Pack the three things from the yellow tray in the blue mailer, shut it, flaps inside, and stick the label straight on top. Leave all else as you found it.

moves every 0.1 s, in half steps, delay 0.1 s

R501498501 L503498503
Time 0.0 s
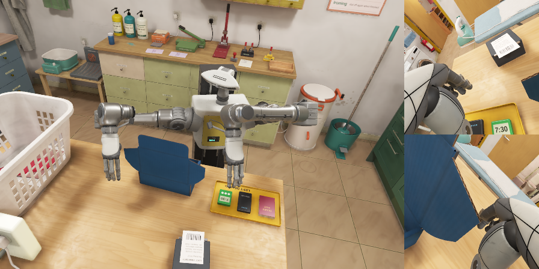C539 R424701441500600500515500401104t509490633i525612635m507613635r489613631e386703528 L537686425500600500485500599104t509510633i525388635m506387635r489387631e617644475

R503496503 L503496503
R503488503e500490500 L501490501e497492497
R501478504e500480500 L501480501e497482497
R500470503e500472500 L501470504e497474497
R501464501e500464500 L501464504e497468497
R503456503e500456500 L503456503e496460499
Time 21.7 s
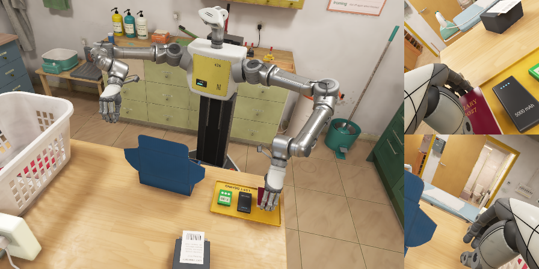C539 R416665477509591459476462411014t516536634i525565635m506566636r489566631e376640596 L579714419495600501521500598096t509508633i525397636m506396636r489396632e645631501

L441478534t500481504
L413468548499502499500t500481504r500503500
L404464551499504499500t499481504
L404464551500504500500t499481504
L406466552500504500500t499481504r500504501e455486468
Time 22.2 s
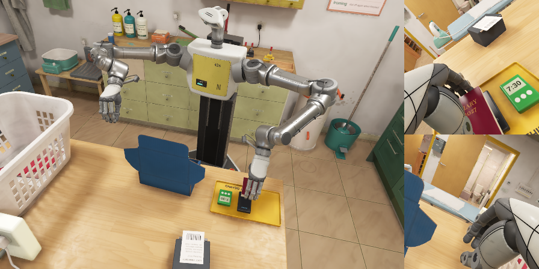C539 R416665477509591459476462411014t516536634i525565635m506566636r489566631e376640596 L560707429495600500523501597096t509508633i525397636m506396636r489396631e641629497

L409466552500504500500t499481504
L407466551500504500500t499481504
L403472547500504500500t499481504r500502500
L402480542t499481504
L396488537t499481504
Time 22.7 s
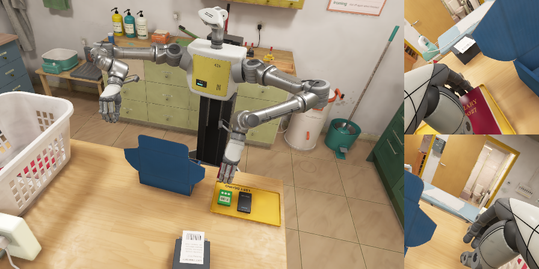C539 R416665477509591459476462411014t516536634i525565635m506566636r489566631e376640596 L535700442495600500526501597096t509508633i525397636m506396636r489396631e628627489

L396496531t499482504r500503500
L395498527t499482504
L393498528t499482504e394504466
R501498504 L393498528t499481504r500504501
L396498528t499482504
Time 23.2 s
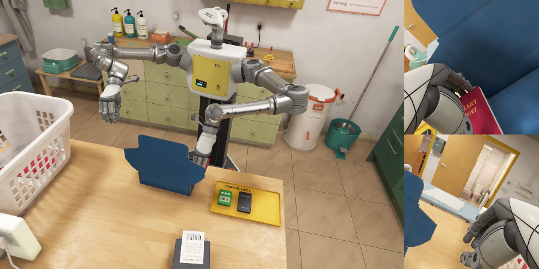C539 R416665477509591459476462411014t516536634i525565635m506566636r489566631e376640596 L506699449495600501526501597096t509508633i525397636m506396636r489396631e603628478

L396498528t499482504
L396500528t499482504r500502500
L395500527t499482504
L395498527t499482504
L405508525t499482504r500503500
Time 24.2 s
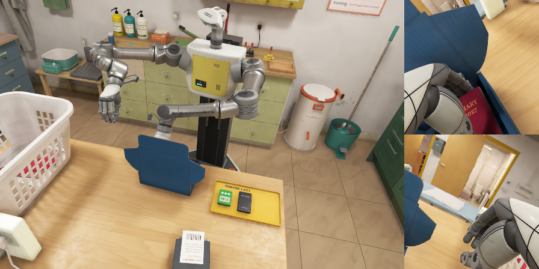C539 R416665477509591459476462411014t516536634i525565635m506566636r489566631e376640596 L460712460496600501526500597084t510500636i524402637m506399636r489398631e555637477

L506556500t499493501i500504500m500503500r500501500
L504542501t498515497i501492499m500496500r500498499
L503520503t498513497
L504498501t499510497
L504494501
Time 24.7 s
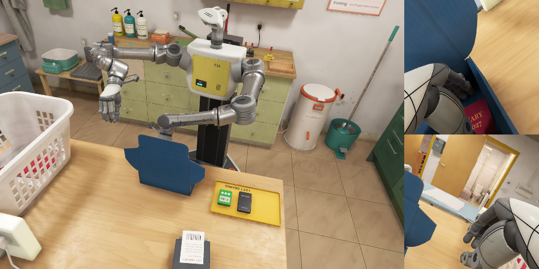C539 R416665478509591459476462411014t516536634i525565635m506566636r489566631e376640597 L460722460495600501526500597086t510501635i525399636m506398636r489397631e553645477

Lt500501499
Lt500498500
Li500501500m500501500
L503488500t500496501m500502500
L503460500t499500500i500498500m500498500r500497500
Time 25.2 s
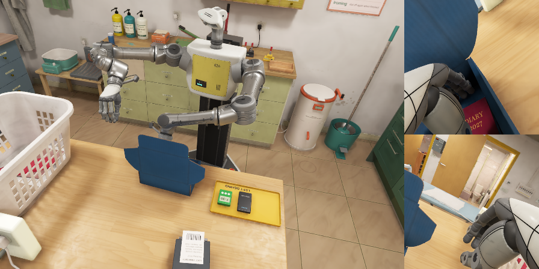C539 R416665477509591459476462411014t516536634i525565635m506566636r489566631e376640597 L461721460495600501526501597086t510501634i525399636m506398636r489397631e554644477

L501434501t499507499i500492500m500492500r500493500
L503420503t498510498i500489499m500489500r500492500
L514420503t499504499i500497499m500497499r500498500
L540430498t500503500i500498500m500497500r500498500
L569450488t499504499i500496499m500495499r500495499
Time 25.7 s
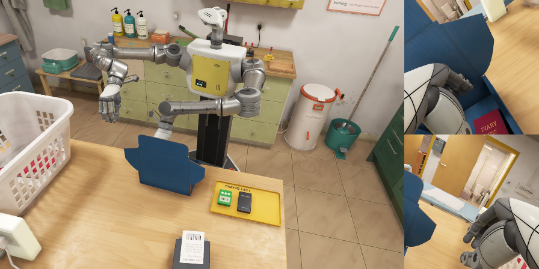C539 R416665477509591459476462411014t516536634i525565635m506566636r489566631e376640597 L462704460495600500526501597100t509507633i525391636m506391635r489390631e556634477

L591476482t499506498i500493498m500493499r500493498
L601492478i500496498m500495498
L604500475
L602500476r500499500
L601500478
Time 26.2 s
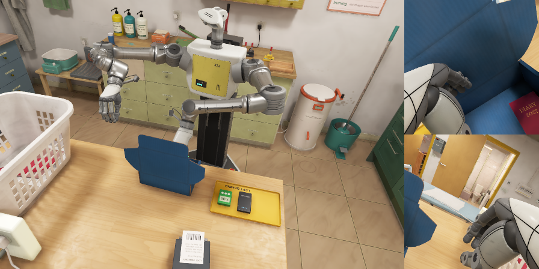C539 R416665477509591459476462411014t516536634i525565635m506566636r489566631e376640597 L487699454495600500526501597104t508513632i525385633m507384634r489384629e579629475

L604500478
L605500476
L604500475
L602500476
L601500475
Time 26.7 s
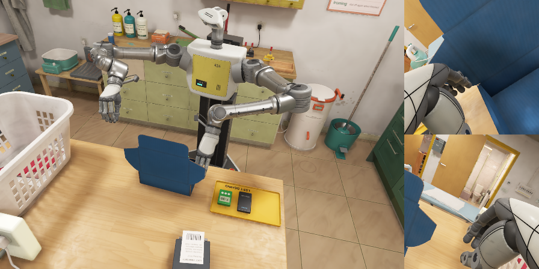C539 R416665477509591459476462411014t516536634i525565635m506566636r489566631e376640597 L514699447495600500526501596104t508513631i525384633m507384633r489383629e606627479

L599506470
L595512463500498500500
L590520455500496500500
L584528449500496500500
L580532445500496500500
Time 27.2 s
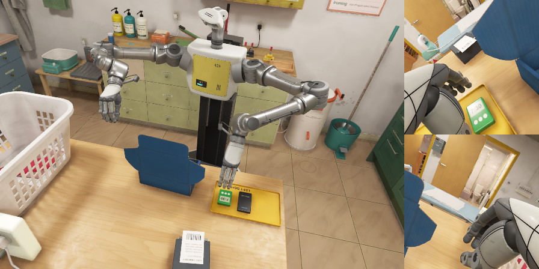C539 R416665477509591459476462411014t516536634i525565635m506566636r489566631e376640597 L540703437495600500525501597104t508513631i525384633m507384633r489383630e627628488

L579532443500496500500
L580532445500496500500
L570528452500496500500
L539514474
L513502493
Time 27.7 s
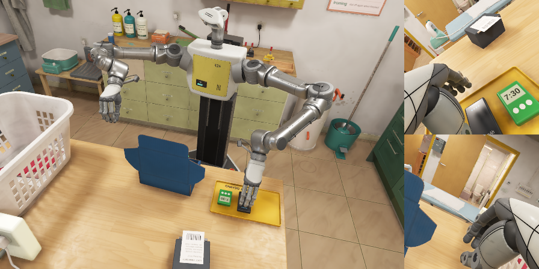C539 R416665477509591459476462411014t516536634i525565635m506566636r489566631e376640597 L559712423495600501522500598104t508513631i525384633m507384633r489383630e636632493

hold
hold
L496522504497498500500
L494544503
L496544501e483518486
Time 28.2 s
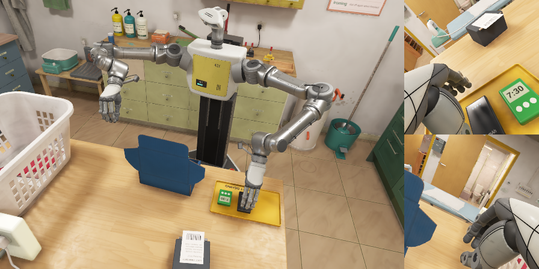C539 R416665477509591459476462411014t516536634i525565635m506566636r489566631e376640597 L559715422495600500521501598104t508513631i525384633m507384633r489383630e636633493

L499534501
L499530504
L501528504
L501516501
hold
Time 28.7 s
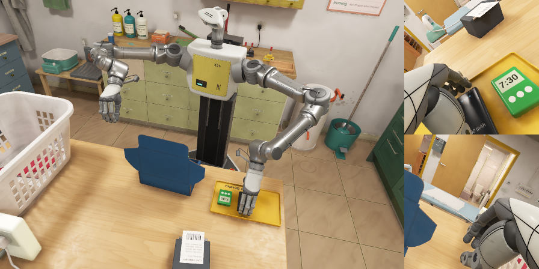C539 R416665477509591459476462411014t516536634i525565635m506566636r489566631e376640597 L559724422495600500521501598104t508513631i525384633m507384633r489383630e634637491

hold
Lt500498501i500501501m500502501r500502501
Lt501494502i500504502m500505502r500506502
Lt501491502i500508502m500509502r500509502
L500498503t502490502i500511502m500510501r500510501
Li500504500m500505500r500505500
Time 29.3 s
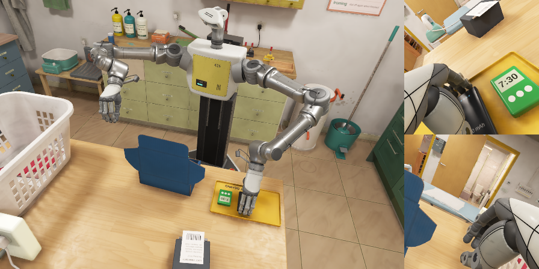C539 R416665477509591459476462411014t516536634i525565635m506566636r489566631e376640597 L559724422495600500521501598104t509508633i525388635m506388635r489389631e634638491

Lt499502499i500502501m500499500r500499500
Lt499494501i499504501m500501500r500501500
Lt500486502i499509502m500504500
L500496503t500483503i499510502m500505501r500503501
L500484503t500481503i500513501m500509500r500503501
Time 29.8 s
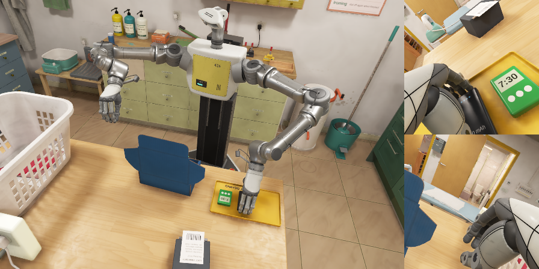C539 R416665477509591459476462411014t516536634i525565635m506566636r489566631e376640597 L559724422495600500521501598098t509507633i525393636m506392635r489392631e634638491

L500468503t500479504i500514501m500509500
L494450508t500479504r500502500
L488440514t500478503i499512501m500507500r500501500
L490456510t500478503i499511501
Lt501479503
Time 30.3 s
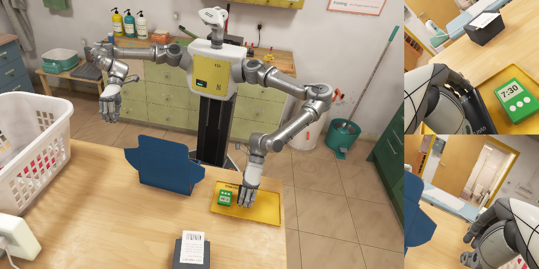C539 R416665477509591459476462411014t516536634i525565635m506566636r489566631e376640597 L557714424495600499521502598097t509507634i525395635m507394635r489393632e635633492

Lt501479503
L501498501t501479503
L496494507t501479503
L470476529500502500500t501479503
L443456553500506500500t501479503
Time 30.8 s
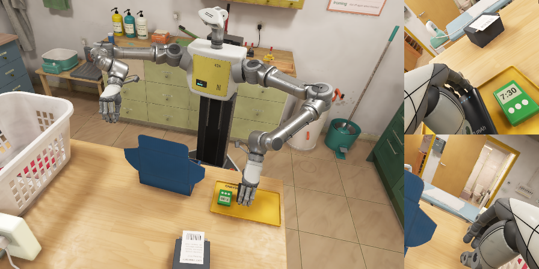C539 R416665477509591459476462411014t516536634i525565635m506566636r489566631e376640597 L556713425495600500521501598097t509507634i525394635m507394635r489393632e635633492

L428446564500506500500t501479503
L424448565501506499500t501479503e465476481
L418456560501506499500t501479503
L414464552501506499500t501479503
L406478544t501479503
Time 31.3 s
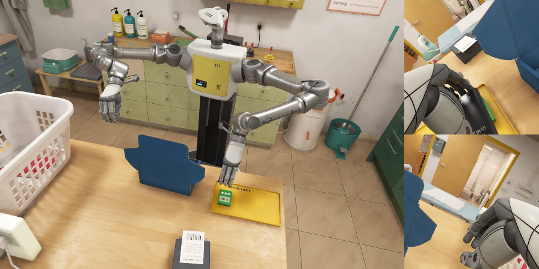C539 R416665477509591459476462411014t516536634i525565635m506566636r489566631e376640597 L536701440495600500526501597097t509507634i525394635m507394635r489393632e628627489

L400490535t501479503
L396496528t501479503
L396498528t501479503
L396498528t501479503m499507500e399506470
L396498528t501479503e397502477
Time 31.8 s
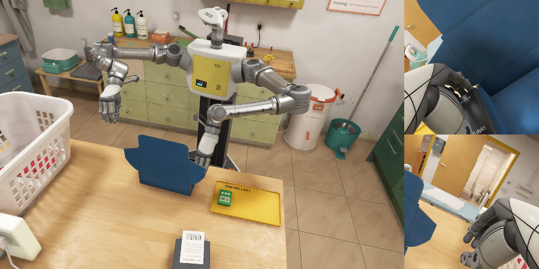C539 R416665477509591459476462411014t516536634i525565635m506566636r489566631e376640597 L508699449496600501527500596097t509507634i525394635m507394635r489393632e606628479

L398498527t501479503
L401502527t501479503
L413518523t501479503
L433542517t501479503
L464564509t501479503
